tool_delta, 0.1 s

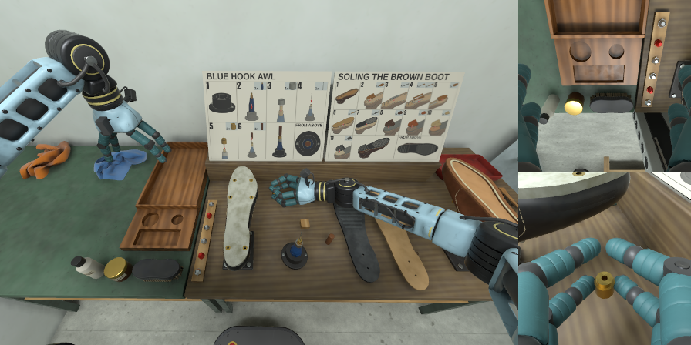R 53 533 402, -90 31 29, 30 -1 95, 3, tips 19 -11 130, 19 9 129, -19 15 131, -19 -16 131. L -304 338 370, 0 100 0, 100 0 -2, 112, tips 19 66 131, 19 -66 131, -19 -66 131, -19 66 131. Base. Camera 625, 0 74 67, 100 0 0

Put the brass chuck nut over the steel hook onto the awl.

R550475458511501497497t500504498i500494498m500488495r500512495 L500500500500500500500 B500500500
